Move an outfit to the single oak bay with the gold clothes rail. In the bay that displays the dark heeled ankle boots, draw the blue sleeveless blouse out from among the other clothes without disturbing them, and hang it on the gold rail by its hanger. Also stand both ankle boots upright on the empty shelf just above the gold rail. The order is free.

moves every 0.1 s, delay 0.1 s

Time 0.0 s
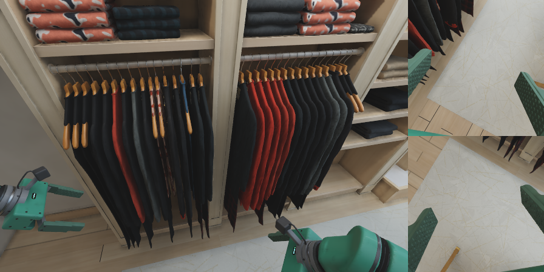C537 R543632296461587530555496583104e570631199 L414617322554578531548501413104e422606227 E488538

hold
R500498500 L500498500
R500494500e500494500 L500493500e500494500
R500487500e500486500 L500487500e500486500
R500480500e500479499 L500480500e500479500
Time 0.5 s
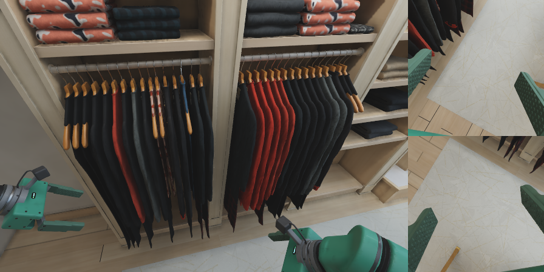C537 R543632296461587530555496583104e570632199 L414616322554578531548501413104e422607227 E488538

R500475500e500476501 L500476500e500476500
R500470500e500474503 L500470500e499474501
R500472500e500475503 L500472500e499475501
R500476500e500477501 L500476500e500476501
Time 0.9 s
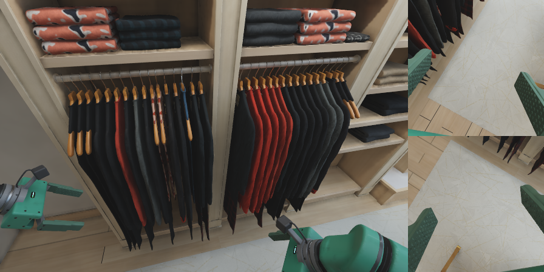C537 R543630296461587531555496583104e570631200 L414615322554578531548501413104e422606228 E488538

R500477500e500477500 L500478500e500477500
R500477500e500477500 L500478500e500477500
R500477500e500477500 L500476500e500477500
R500478500e500477500 L500477500e500477500
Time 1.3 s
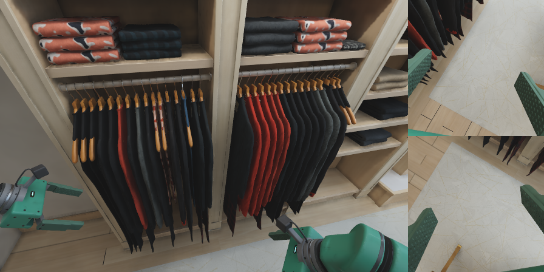C537 R543630296461587530555496583104e570631200 L414615322554578531548501413104e422606228 E488538

R500477500e500477500 L500477500e500477500
R500478500e500477499 L500478500e500477500
R500477500e500477500 L500477500e500477500
R500478500e500477500 L500477500e500477500
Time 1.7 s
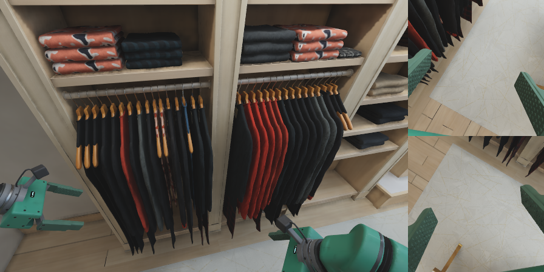C537 R543630296461587530555496583104e570631200 L414615322554578531548501413104e422606228 E488538

R500478500e500477499 L499478500e500477500
R500481500e500478498 L500482500e500479499
R500487500e500482497 L500487500e501483498
R500494500
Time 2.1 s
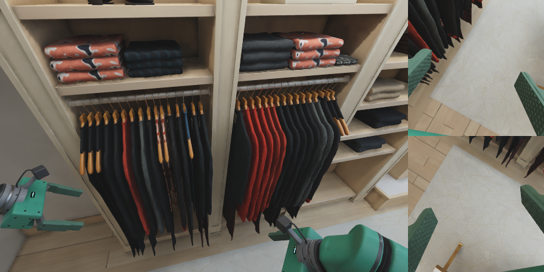C537 R543632296461587530555496583104e570631199 L414617322554578531548501413104e422606227 E488538

hold
hold
hold
hold
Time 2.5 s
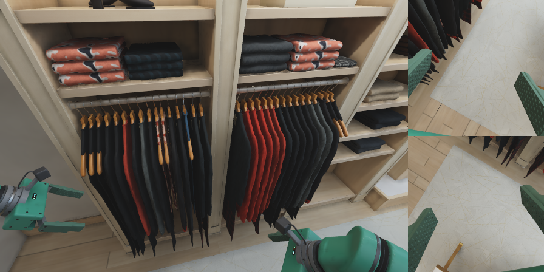C537 R543632296461587530555496583104e570632199 L414617322554578531548501413104e422606227 E488538

hold
E507493
E527471
E555442
E576420
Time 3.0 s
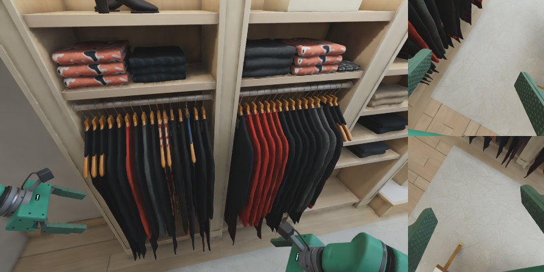C535 R546633294462587532558496582104e569632196 L417618324555578529546501411104e422607230 E490536

E578418
E557439
hold
hold
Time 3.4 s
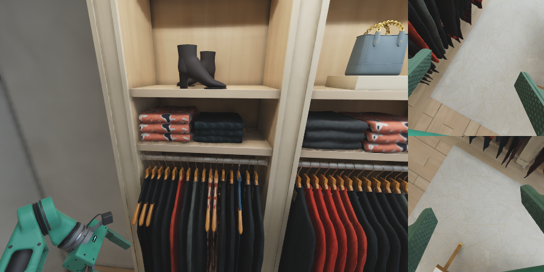C515 R564641274474587542581496559104e555640174 L452625344562578510515501401104e426615252 E508516

hold
hold
hold
hold
R507495505502502497500 L495497506502498503500
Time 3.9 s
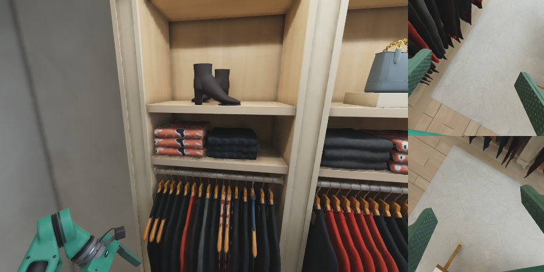C514 R565641272475587543582496557104e554641172 L455626345562578508512501401104e427615254 E510514

R516490512504504494500 L490495514505495507500
R532481523507508488500 L482490526509491513500
R545474531510511482500 L476486534512488517500
R552467536512514479500 L471481541515485521500
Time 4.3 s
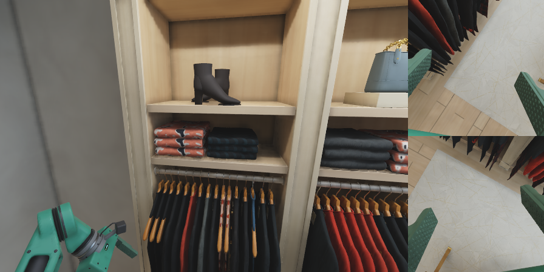C514 R576634280493585552585478547104e555640178 L448623354548585523522514403104e428613256 E510514

R553464537513514479500 L468479542517484522500
R553459535514514479500 L467472541518484522500
R549453531515513479500 L467463538519484521500
R544447526515512479500 L468451535521485519500
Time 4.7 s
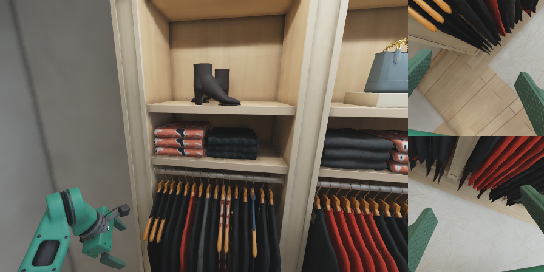C514 R597619293526572565582448525104e558638187 L436612370515585550533544416104e431609258 E510514

R540441522516512480500 L468441533523485518500
R538437520516511481500 L469435531524485518500
R537434518517511481500 L470433528524485518500
R534432515517510481500 L474432521523488516500
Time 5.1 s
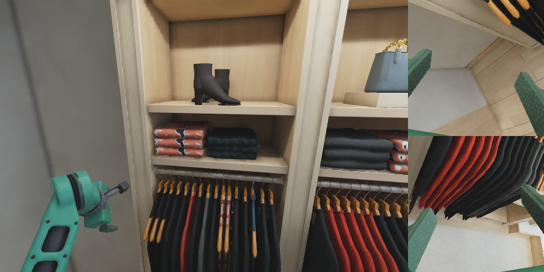C514 R613595301553547571567425500104e561635196 L423588382484565574533575442104e435605261 E510514

R528431511517510481500 L478429514523490515500
R521430506516508481500 L483427507523491513500
R516428502516507481500 L487425503523492513500
R513425499517506481500 L489422500523493513500
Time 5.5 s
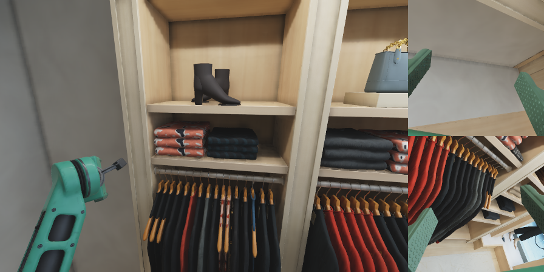C514 R622567304569515571544414475104e562631203 L416559386464534587523593473104e437601262 E510514

R511424498517506481500 L490424498523493512500
R509424496517506481500 L492425495523494512500
R505426494516505481500 L496427491522495512500
R498428490515504480500 L501427485521496513500
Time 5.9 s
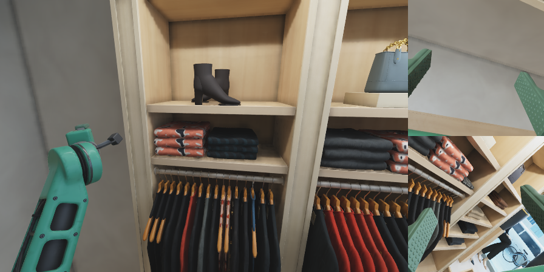C514 R626537303574482565519413454104e564627211 L413529385454500589508600504104e439597263 E510514

R492429488514503480500 L505427480521498513500
R488429485514503480500 L508430477521499513500
R486428484514502480500 L509431475520499513500
R483429483513502479500 L511431474520499513500
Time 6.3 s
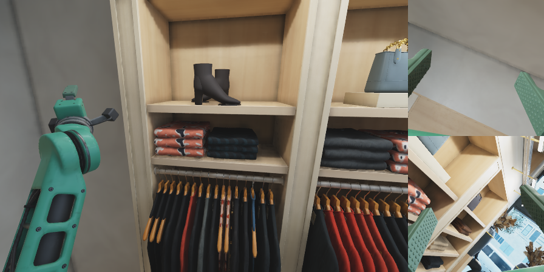C514 R622508297567451555494422438104e566621217 L415500376454468583491594532104e441594264 E510514

R479430482512502477500 L512431472520499514500
R473432481511502476500 L517433469519500515500
R467436481510501475500 L523437465518501516500
R463440481508500475500 L527441462517502517500
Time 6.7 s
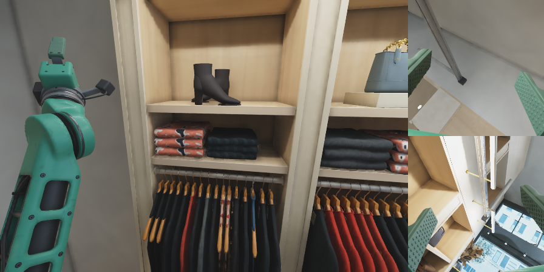C514 R614484291552427545473436428104e568616221 L421476365462442572476582552104e441591265 E510514

R463445482507500475500 L528447463516502518500
R472460486505500481500e507483506 L521462472512502514500
R482478492503500488500 L513477483507502508500
R488488497501500492500 L508487490504501505500
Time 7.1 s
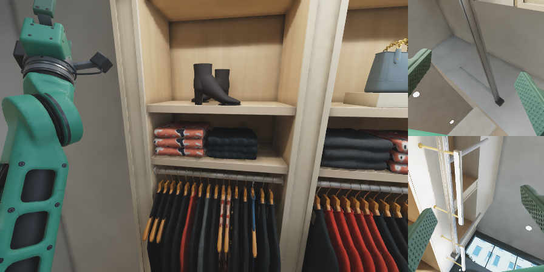C514 R601465285528412539455453424104e571607225 L430457352478423560462563568104e441587266 E510514

R489489497500501493500 L508488491504500505500
R489490497500501493500 L508489491503501505500
R489491497500500493500 L508488491503501504500e499498503
R490490498501500494500 L507488490504501504500e500498503
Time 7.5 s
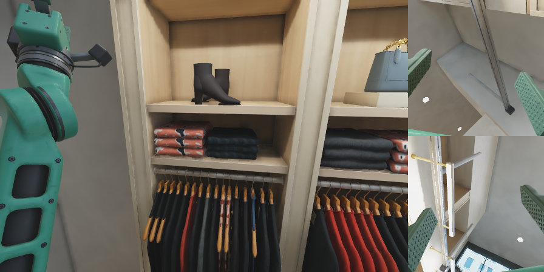C514 R597461284520410538451457424104e571605223 L433453349483419556459558570104e441586266 E510514

R490489498501500494500 L508488491504500504500e500498503
R489490497500500494500e491476470 L507489491503500505500e500498503
R491492495500500495500 L507491492502501504500
R492495497500500495500e494484479 L506494494502501504500e499500501
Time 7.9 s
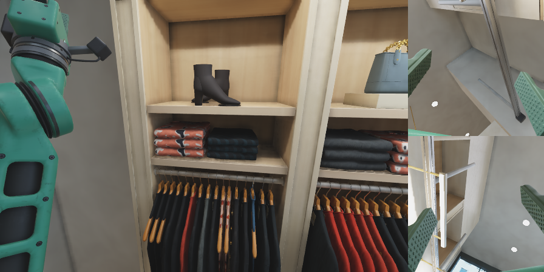C514 R593458282513408537447461424104e569599217 L436449345488416552456552573104e441586267 E510514

R492494498500500495500 L506494495502500503500
R492495500499500495500 L506495495501500503500
R492495499499500496500e498491492 L507495495501501504500
R492496499499501496500 L506496495501501504500
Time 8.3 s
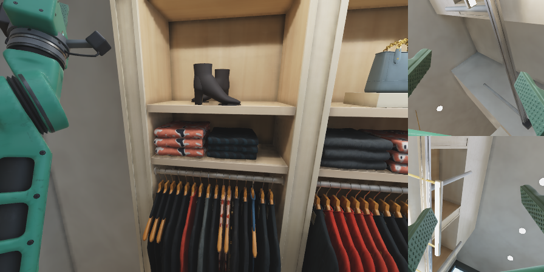C514 R589455282507408538445465425104e567592209 L439446342493414551454548575104e441585268 E510514

R492495499500501496500 L506496496501500503500
R492495499500500495500 L506495495501500503500
R493495499500500495500e501495499 L506494494502500503500
R493495498500501496500e501497501 L506495494502500503500
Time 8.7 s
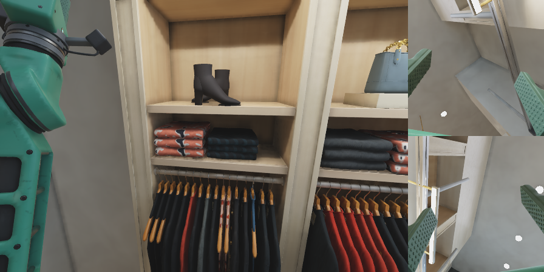C514 R586453281501408538442468425104e567590208 L441444340497413549452544576104e441584268 E510514

R493495499499501496500 L506496495501500504500
R492495499499500496500e501496500 L506495495501501504500
R493496499499500495500 L505495497501501503500
R493495500500500496500 L506495498501501503500
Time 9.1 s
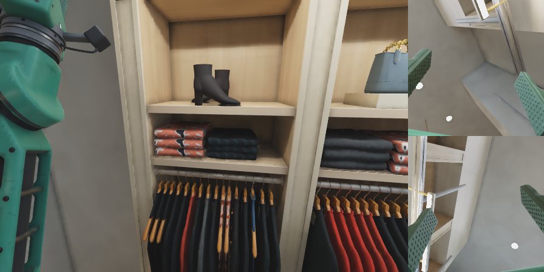C514 R583452281496408539440471426104e567589208 L444443339500412548451541577104e441584267 E510514

R492494498500500496500 L506494493502500504500
R491495499499501495500 L508494491502501506500
R489496500498501493500 L511494489501501508500
R488496500498501493500e504499506 L513494488501502510500
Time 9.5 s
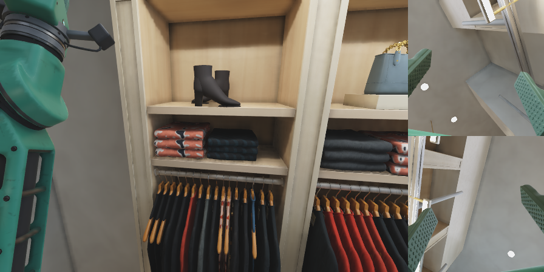C514 R580452281491409540437474427104e567589207 L446443336502411545449538577104e442584265 E510514

R488497501497501493500e505502510 L514496486501502512500
R489496501498501493500 L518496481502503514500
R488494500498501493500 L523492475502503514500
R488495500498501493500 L524493477501503514500
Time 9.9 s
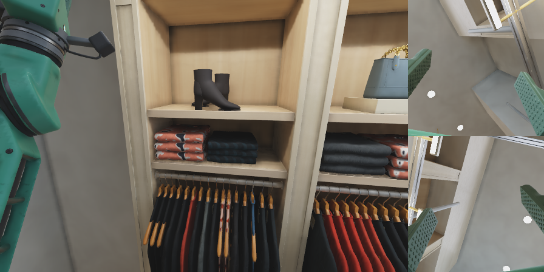C514 R575453281482412543434478428104e568590209 L451443332513410543446530579104e439572245 E510514

R488495500497501493500e502493501 L520493483501502511500
R481495503494503487500e504490504 L525491483501500514500e498484484
R470497507490505480500e506484506 L539490475501500523500e498483483
R466501510486507477500e506481507 L546495473498499528500e498488487
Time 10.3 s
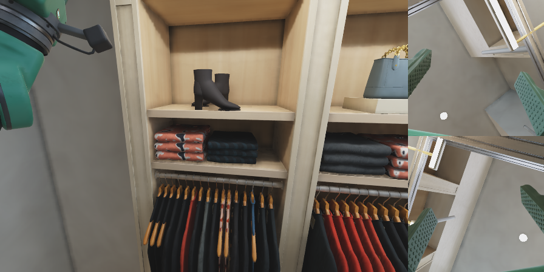C514 R567451282469420551428485433104e570586210 L462440324532415541442516580104e438565236 E510514

R468505512483507478500e505480508 L544503478495498528500e499494494
R472509513481509479500e504479510 L541511483492496527500e501497498
R476514513479510480500e502478512 L538516485489494527500
R477518512478511481500e499477514 L534522486486492527500
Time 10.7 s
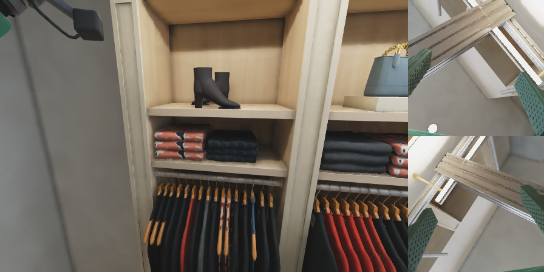C514 R556451287457442570418492443104e571578213 L478440317556433548436502577104e438561234 E510514

R479521509476512483500e493474513 L529527486483490526500
R478523503475513484500e486472512 L524531484481488523500
R477524495475514486500e477470507 L518534480479486520500
R476525485475514487500e468468503 L513535474478485517500
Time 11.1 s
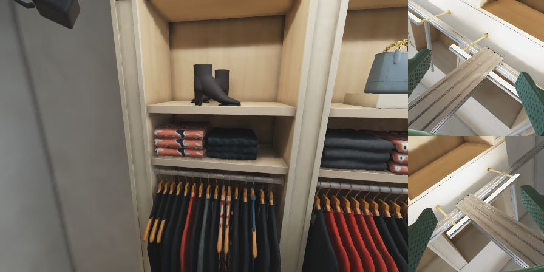C514 R547458289463482591408496462104e566563219 L490450311564472572424495565104e443557233 E510514

R474524475475514488500e458467499 L509535466478485515500
R476520471478513490500e456469496 L505534458478485512500e532491492
R483514476484510493500e464477493 L501531453479485509500e536490489
R491508485490506496500 L498525455483487507500e534490486
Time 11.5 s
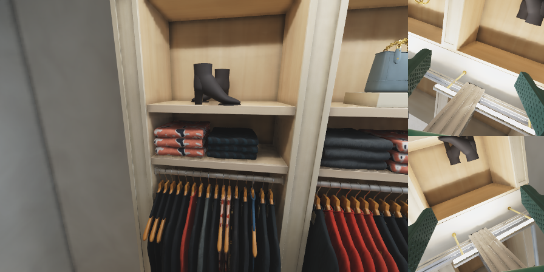C514 R538465280478511597402499478104e554554219 L492462297551501586414498551104e452556231 E510514

R496504493 L498519466487491505500e527492487
L498511479492495503500e517494492
hold
L500502499
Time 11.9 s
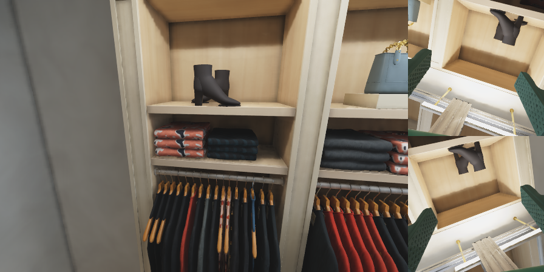C514 R536467278482517597402500481104e548551217 L491470285541517590409500541104e464554226 E510514

L501501500
hold
hold
B503500500
B509501500
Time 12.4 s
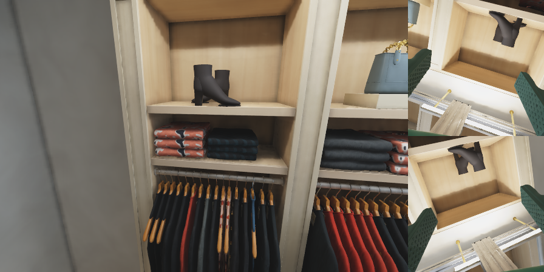C514 R536467278482517597402500481104e548551217 L491470285541517590409500541104e464554226 E510514

B517503500
B524504500
B531505500
B537506499
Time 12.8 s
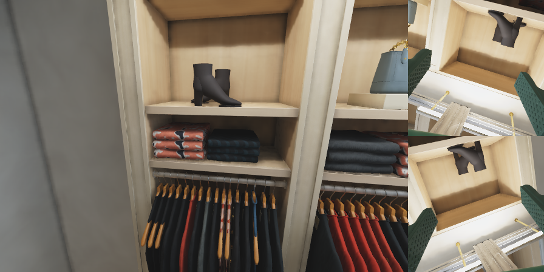C514 R536467278482517597402500481104e548551217 L491470285541517590409500541104e463553226 E510514

B544507499
B549508500
B554509500
B559510499
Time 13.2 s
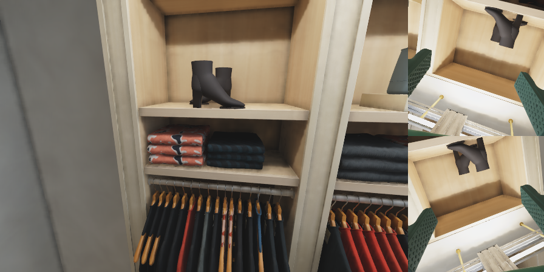C514 R536467278482517597402500481104e548551217 L491470285541517590409500541104e463554226 E510514

B562510499
B565510500
B568511500
B570512499
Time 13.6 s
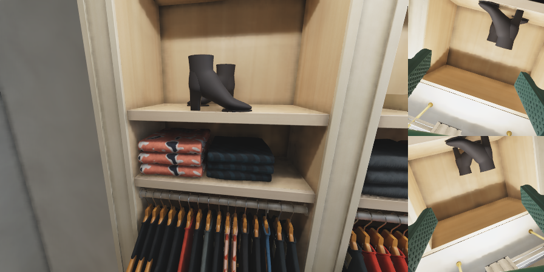C514 R536467278482517597402500481104e548551213 L491470285541517590409500541104e463554222 E510514

B571512499
B571511499
B571511499
B569511499
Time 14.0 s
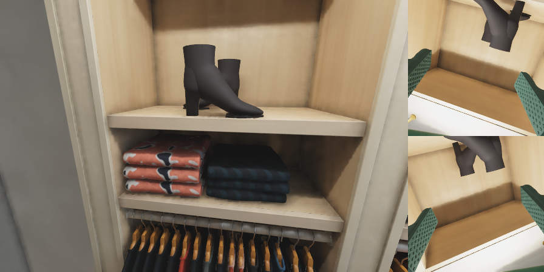C514 R536467278482517597402500481104e548551213 L491470285541517590409500541104e463554222 E510514

B568511500
B565511500
B562510500
B558509499
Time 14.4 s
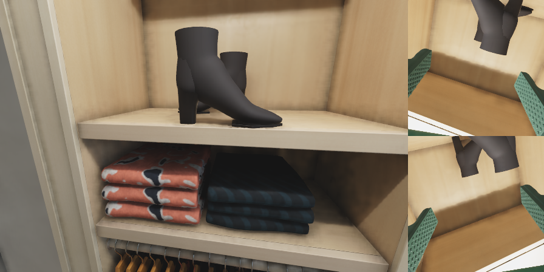C514 R536467278482517597402500481104e548551213 L491470285541517590409500541104e463554222 E510514

B553508499
B548508499
B542507500
B536506500
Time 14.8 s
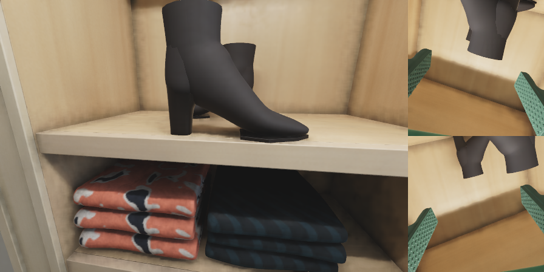C514 R536467278482517597402500481104e548551214 L491470285541517590409500541104e463554223 E510514

B529505500
B522504500
B515502500
B508501500
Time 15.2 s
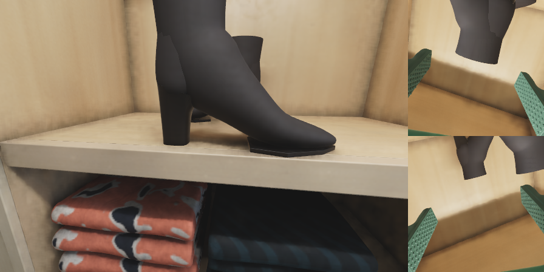C514 R536467278482517597402500481104e548551216 L491470285541517590409500541104e463554225 E510514

hold
hold
hold
hold
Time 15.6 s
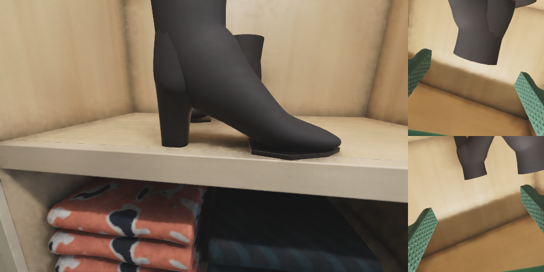C514 R536467278482517597402500481104e548551217 L491470285541517590409500541104e463554226 E510514

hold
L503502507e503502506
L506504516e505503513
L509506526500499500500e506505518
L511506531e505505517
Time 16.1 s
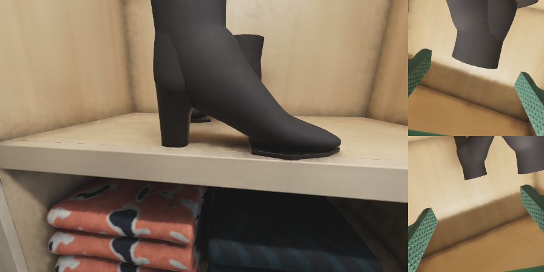C514 R536467278482517597402500481104e548551217 L492471289541517590409500541104e464554228 E510514

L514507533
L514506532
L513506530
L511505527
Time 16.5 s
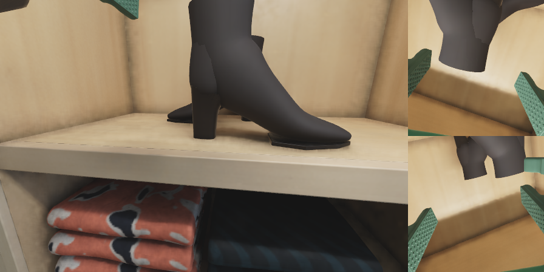C514 R536468278482517597402500481104e548551217 L498474302540517590409500541104e466556234 E510514

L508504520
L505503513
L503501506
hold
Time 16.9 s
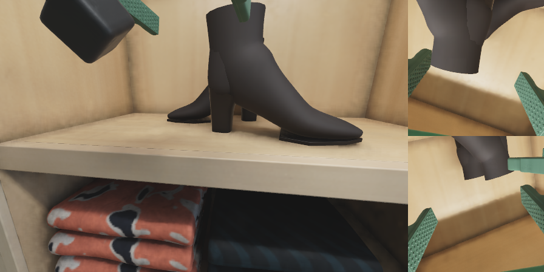C514 R536468278482517597402500481104e548551217 L501475309540517590409500541104e466557237 E510514

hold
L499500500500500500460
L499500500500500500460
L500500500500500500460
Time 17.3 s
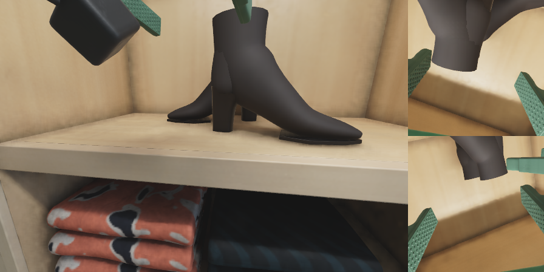C514 R536468278482517597402500481104e548551217 L501475309540517590409500541104e466557237 E510514

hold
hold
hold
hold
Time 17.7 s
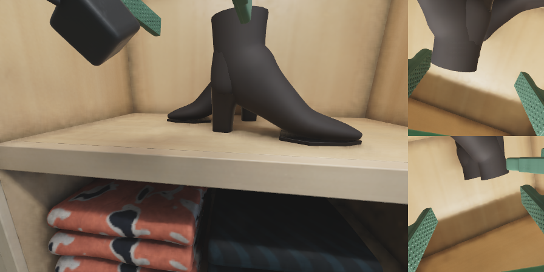C514 R536468278482517597402500481104e548551217 L501475309540517590409500541104e466557237 E510514

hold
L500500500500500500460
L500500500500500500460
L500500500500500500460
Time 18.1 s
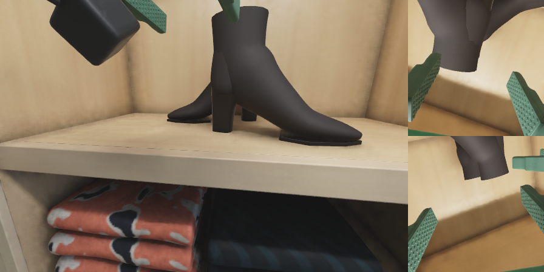C514 R536468278482517597402500481104e548551217 L501475309540517590409500541076e466557237 E510514

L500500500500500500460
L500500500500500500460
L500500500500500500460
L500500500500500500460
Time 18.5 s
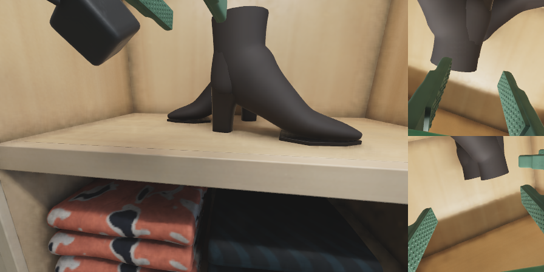C514 R536468278482517597402500481104e548551217 L501475309540517590409500541047e466557237 E510514

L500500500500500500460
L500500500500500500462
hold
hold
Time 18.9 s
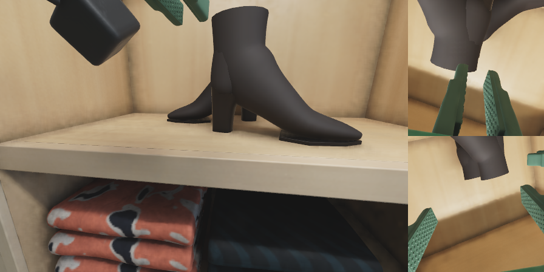C514 R536468278482517597402500481104e548551217 L501475309540517590409500541011e466557237 E510514

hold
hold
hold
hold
